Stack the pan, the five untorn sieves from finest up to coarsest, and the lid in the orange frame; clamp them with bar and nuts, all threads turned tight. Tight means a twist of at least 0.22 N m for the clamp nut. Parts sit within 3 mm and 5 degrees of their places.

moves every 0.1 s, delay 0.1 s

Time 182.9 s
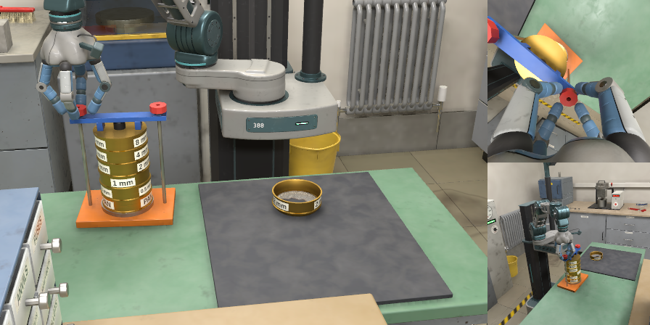C526 R414610549500600500400500500034t500474658i527500657m500527657r473500658e447549613

R500500500500509500500t500501500i501500500m500496501r506500500
R500500500500514500500i501500500r501500500
R500500500500522500500t500502499i498500499m500500499r502500499e498507501
R500500500500529500500t500509496i488500495m500491495r511500495
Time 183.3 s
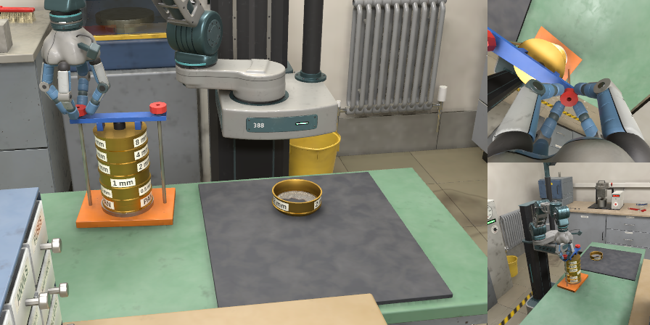C526 R414610549500600500401500511030t500475658i527500658m500525658r476500658e447549613

R500500500500532500500t500515493i479500490m500481490r521500490
R499500500500532500500t500519490i474500486m500474486r525500486
R499499500499532500500t500518491i474500487m500475487r524500487e501510498
R499499500499531500500
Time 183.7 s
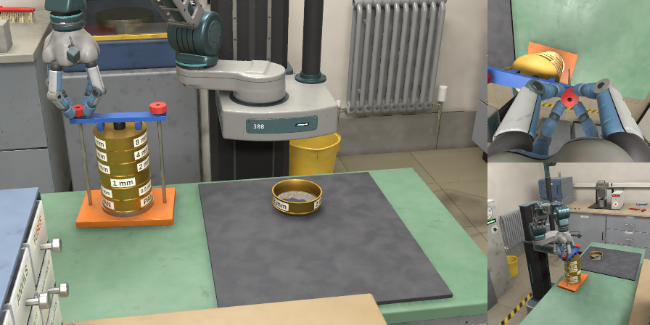C526 R415610549500600501414500551027t500477657i524500657m500524657r479500657e447551612

R500500500500500500500
hold
hold
hold
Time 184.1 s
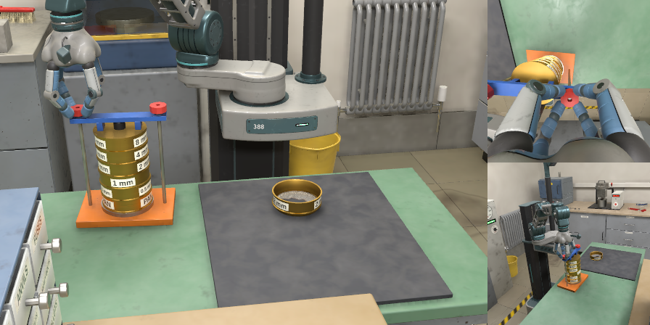C526 R415610549500600500420500560026t500479657i524500657m500524657r478500657e448553612

hold
R499500501500501500500
R499500501500504500500
R498500501500508500500
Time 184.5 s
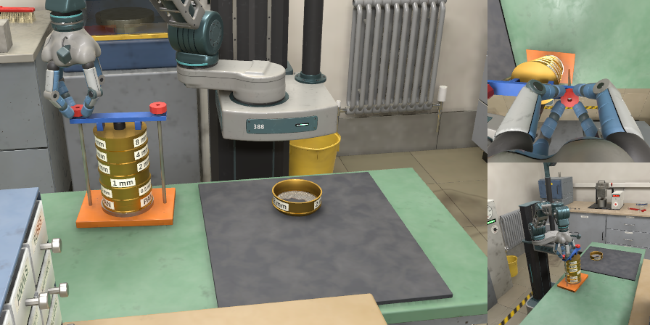C526 R415610549500600500421500561026t500479657i524500657m500524657r478500657e448553612

R498500501500509500500
R498500501499509500500
hold
R498500501500504500500t500515493r525500486
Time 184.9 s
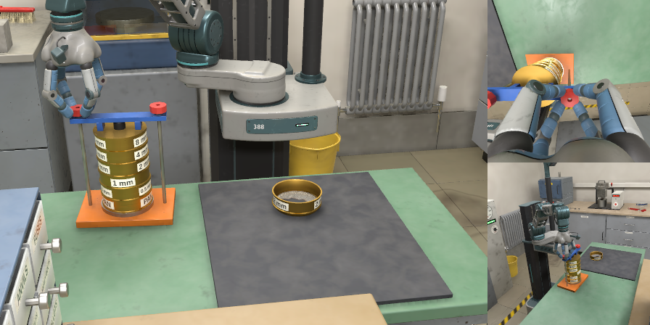C526 R415610549500600500428500569026t500479657i524500657m500524657r478500657e448554611

hold
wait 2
Rt500508497i486500494m500487494r513500494
R498499501t500501500i499500500m500501500r499500500
Rt500498500i502500500m500502500r498500500
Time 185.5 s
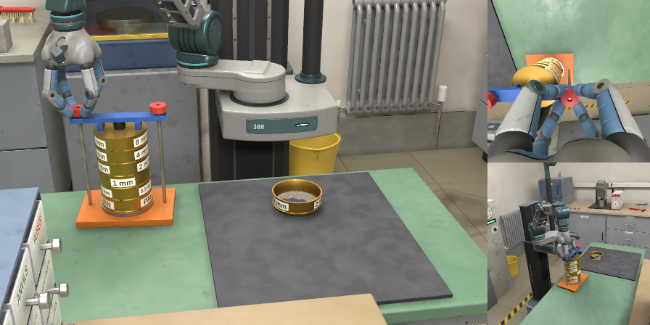C526 R415610548500600500428500570027t500479657i524500657m500524657r478500657e448554611

R498498501t500496500i504500500m500504500r497500500
Rt500492500i507500500m500507500r493500500
R500497500500497500500t500492499m500504500r492500499
R501493500500482500500t500494500i503500500m500502500r495500500
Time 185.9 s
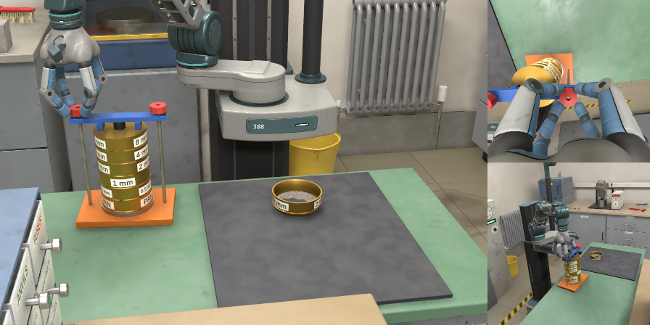C526 R414609549500600500429500571040t500472657i530500658m500530657r471500658e448553611

R501488500500465500500t500498500e500488504
R504485500500454500500
R509486500500448500500r501500500
R514490501500446500500
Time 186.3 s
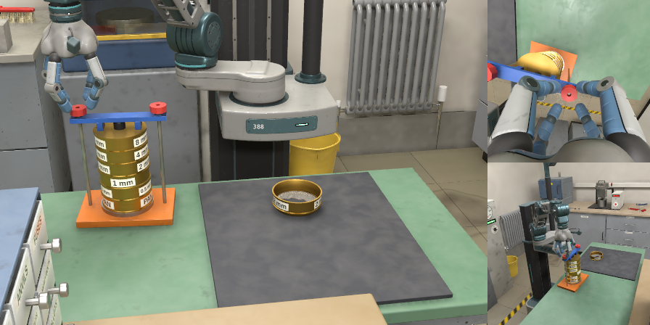C526 R415605549500600500406500535044t500468657i532500658m500531657r468500658e448550612

R517494501500446500500
R519498501500446500500
R519500501500446500500
R519502502500446499500
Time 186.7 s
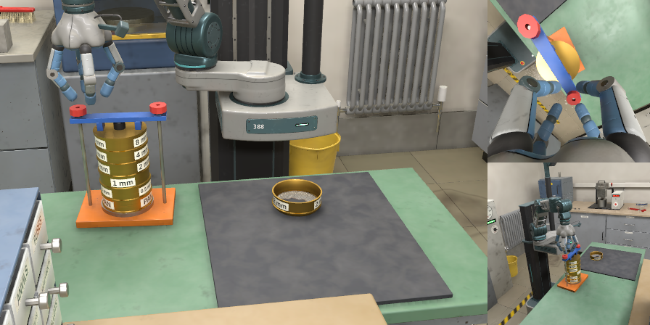C526 R422602549499600500413499450044t500468657i532500658m500531657r469500658e449547615

R519502501501447499500
R520501501501447500500
R520501501500446500500
R519501502500446499500
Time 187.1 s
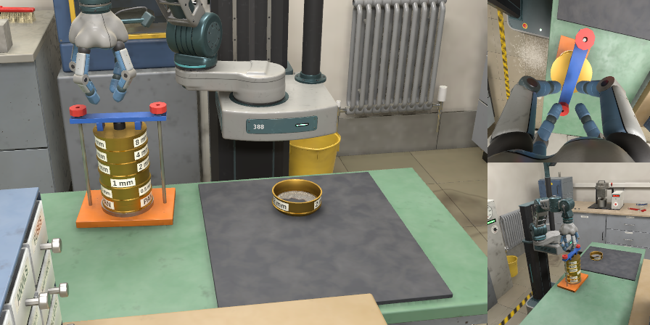C526 R429602549499600500464500407044t500468657i532500658m500531657r469500658e450547615

R519501501501446499500
R519501501501446500500
R519501501500446500500
R519501501500447499500
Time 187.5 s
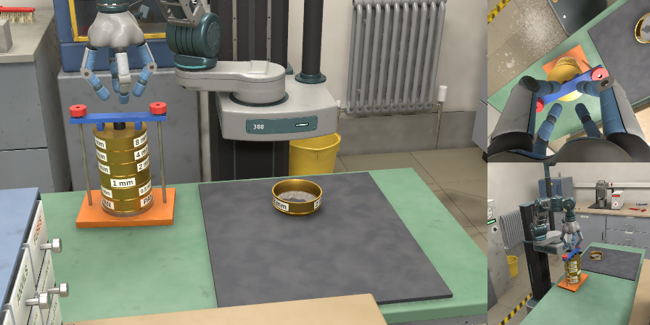C526 R437602550499600500541500409044t500468657i532500658m500531657r469500658e450546614

R519501501501447499500
R520501501501446500500e505499496
R519501501501446500500e507499500
R519502502500446500500e507501503
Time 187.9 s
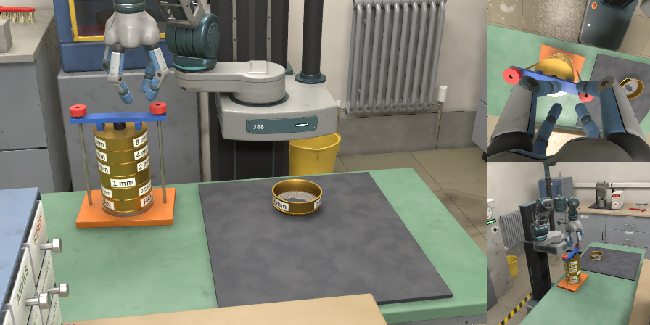C526 R446602550500600500597500474044t500468657i532500658m500531657r469500658e453546612

R518504501500446500500e506504502
R515508501500446500500e504509501
R512512501500447500500e503512501
R507515500500452500500e502515502
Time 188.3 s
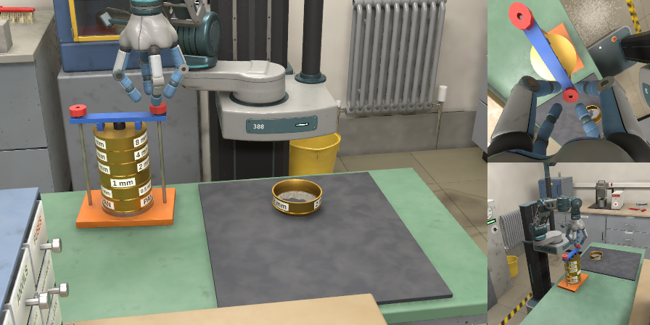C526 R452604551500600500591500541044t500468657i532500658m500531657r469500658e454548612

R502515500500460500500e501515502
R500510500500476500500e500510502
hold
hold
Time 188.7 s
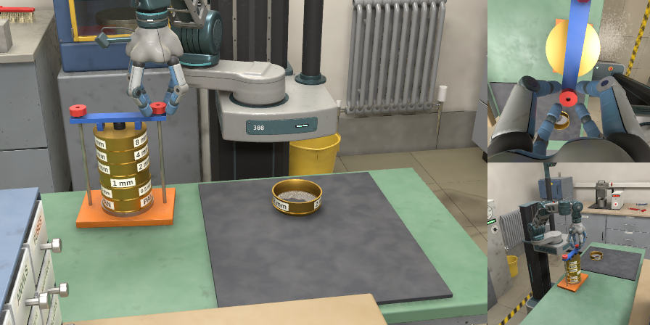C526 R454610551500600500555500584044t500468657i532500658m500531657r469500658e455553613

hold
hold
R500500500500502500500t500504500i495500500m500496500r505500500
R500500500500504500500
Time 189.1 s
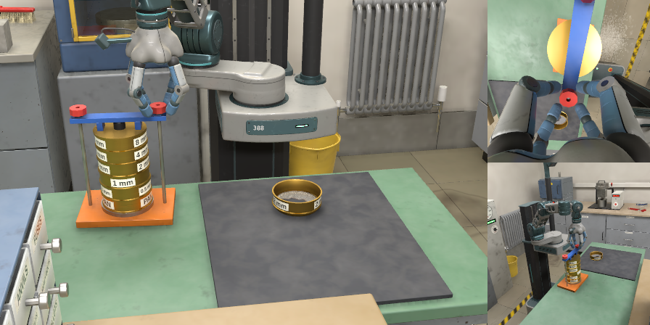C526 R454610551500600500556500583042t500469657i531500658m500530657r470500658e455553613

R500500500500508500500t500504500i495500500m500496500r505500500
R500500500500514500500t500504500i495500500m500496500r505500500
R500500500500522500500t500504500i495500500m500496500r505500500
R500500500500531500500t500504501i494500500m500496501r501500500
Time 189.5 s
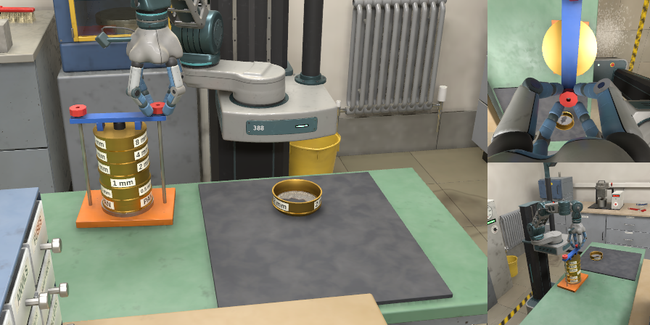C526 R454610551500600500571500570032t500474657i525500658m500525657r475500658e455553614

R500500500500542500500t500504500i500500499m500496500
R500500500500552500500t500503499i494500497m500495498r507500497
R500500500499556500500t500509495i484500492m500484492r518500492
R500500500499557500500t500514492i475500487m500476487r526500487
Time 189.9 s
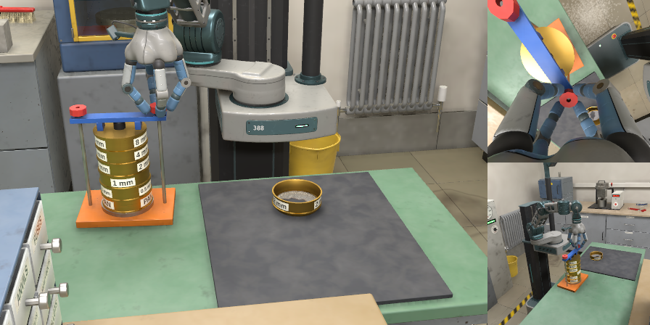C526 R454610551500600501598500519029t500476658i524500658m500524658r475500658e457553616

R500499500500557500500t500515492i473500486m500475486r527500486
R500499500500556500500
R500499500500547501500
R500499500500537501500
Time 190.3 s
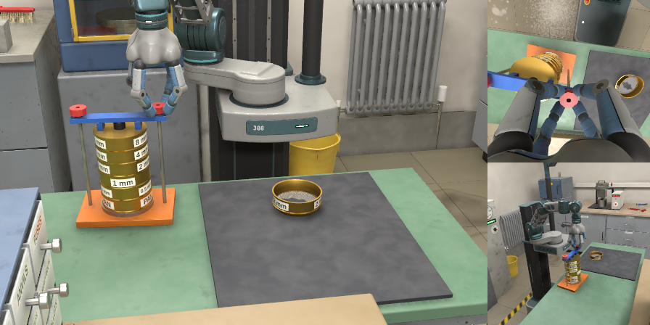C526 R454610551500600500582500443026t500477656i523500657m500523657r476500657e460553620

R500499500500532500500
R500499500500531500500
R500499500500531500500
R500499500500531500500
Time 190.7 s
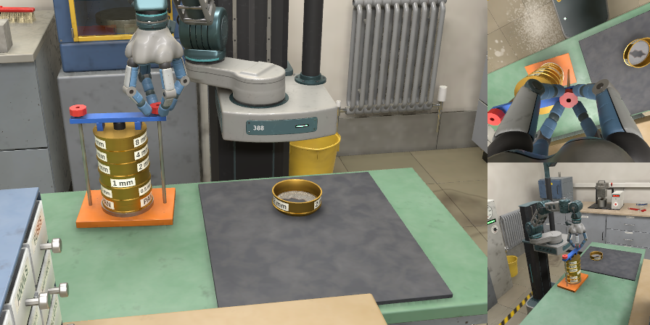C526 R454610550500600500547500412026t500477656i523500657m500523657r477500657e462554621

R500499500500531500500
R500499500500531500500
R500499500500532500500e502504499
R500499500500532500500
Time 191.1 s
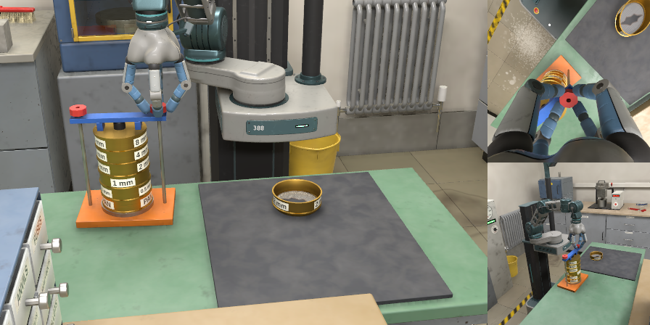C526 R454610550500600500498500400026t500477656i523500657m500523657r476500657e464553621

R500499500500531500500e502503499
R499499500500531500500
R500499500500532500500e498501499
R500499500500532500500
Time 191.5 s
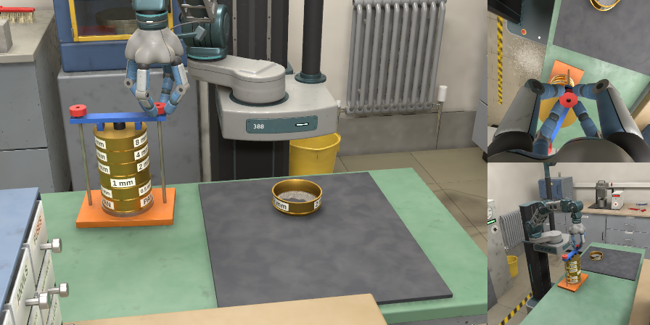C526 R454610550500600500460500409026t500477656i523500657m500523657r476500657e465554621

R499499501500532500500
R500499501500532500500e500497501
R500499500500531500500
R500499500500531500500
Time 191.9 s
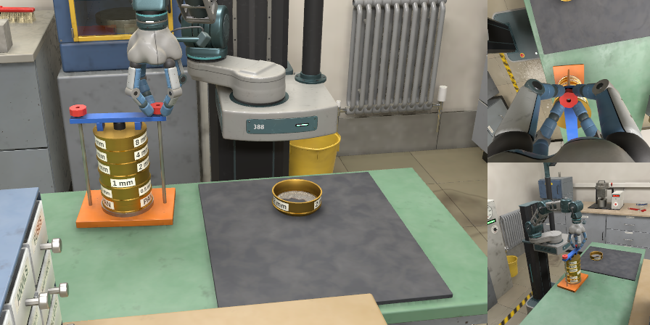C526 R454610550500600500424500435026t500477656i523500657m500523657r476500657e465554621

R500499500500532500500e501493501
R500500500500495500500e500501500
Ri477500488
hold
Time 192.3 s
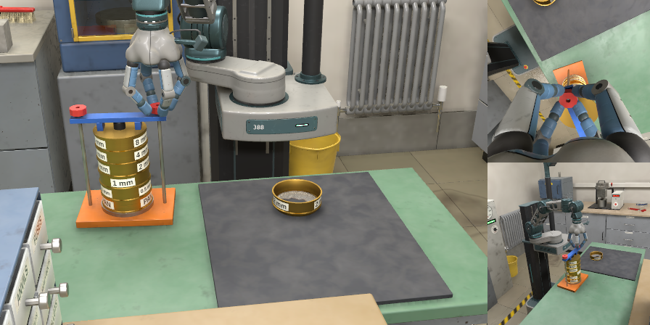C526 R454610550500600500416500446027t500477656i522500657m500523657r476500658e465553621

hold
hold
R500500501500507500500
R500500501500515500500
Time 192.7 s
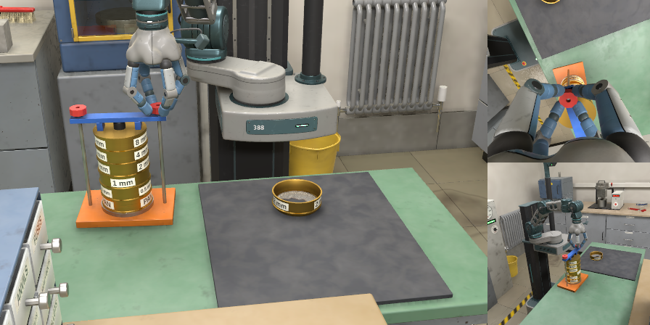C526 R454610550500600500415500448027t500477656i522500657m500523657r476500658e465553621

R500500501500518500500
R500500501500517500500
R500500501500511500500
Re495483502
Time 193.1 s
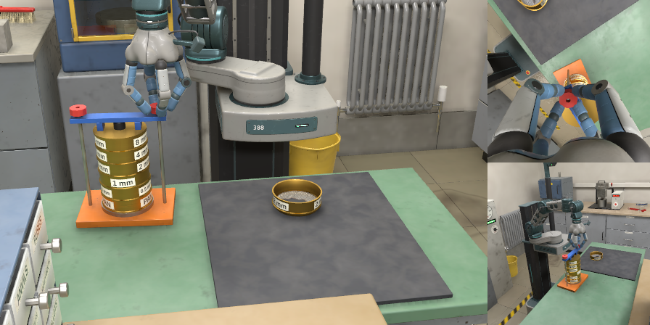C526 R454610550500600500406500466027t500477656i522500657m500523657r476500658e466553621

hold
Rm499475486
hold
Rt500507497i488500495m499487494r514500494
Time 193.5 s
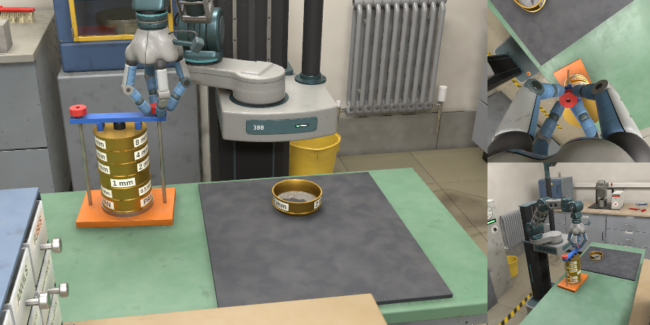C526 R454610550500600500406500466027t500477656i522500657m500523657r476500658e465549622

R500499501t500499500i499500500m500499500r499500500
Rt500498500i502500500m500502500r498500500
R500499501t500496500i504500500m500504500r496500500
R500498501t500490500i512500499m500510499r489500499
Rt500478501i526500499m500523500r478500500
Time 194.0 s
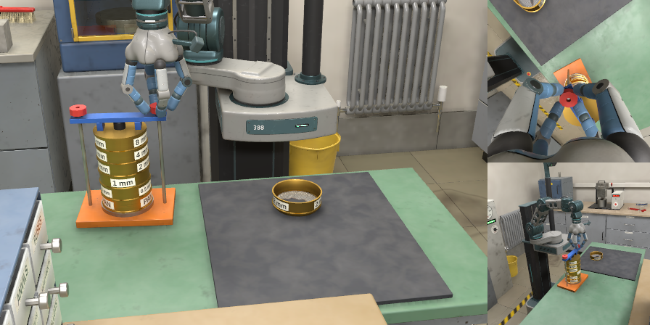C526 R454610550500600500405500467033t500474657i525500658m500526657r474500658e465549622

R501494500t500475500i528500499m500526500r474500499
R501487500t500483500i519500500r481500500
R502479504t500492500e497492502
R505473511e496483510
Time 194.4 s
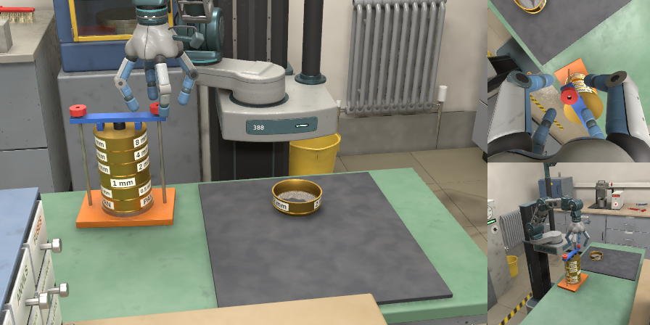C526 R454607551500600500405500468084t500448657i552500657m500551657r449500658e464548622

R510474522e501477522
R516481534e508481534
R521488542e511484541
R522492544e510486543
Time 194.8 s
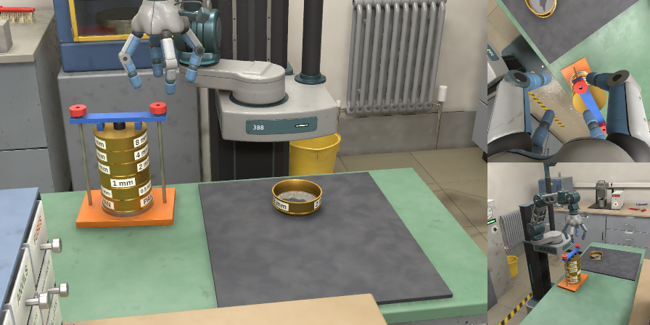C526 R458597559500600499405500468089t500446657i554500658m500554657r446500658e465541631

R519495540e508488540
R517497535
R514497529
R511497522
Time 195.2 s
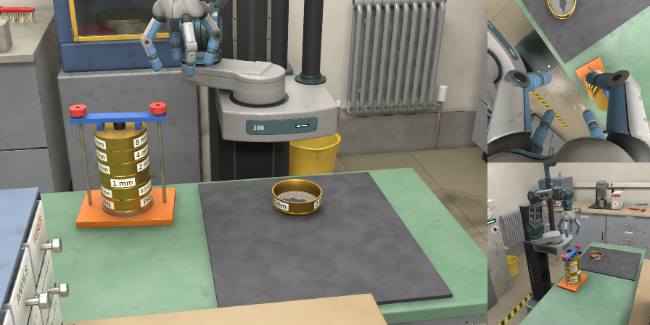C526 R467594577500600499405500468089t500446657i554500658m500554657r446500658e470536651

R507498513
hold
R500500501
hold
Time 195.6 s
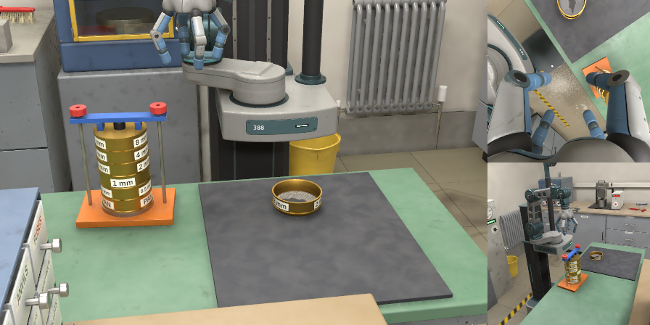C526 R470594582500600499405500468089t500446657i554500658m500554657r446500658e470535654

hold
hold
hold
hold
